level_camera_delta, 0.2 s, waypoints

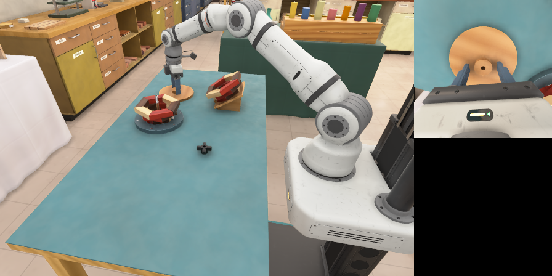R -141 485 1047, 0 100 0, 34 0 -94, 63. Base. Camera 513, 0 59 81, 100 0 0

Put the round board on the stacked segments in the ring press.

R501501500 B500500500
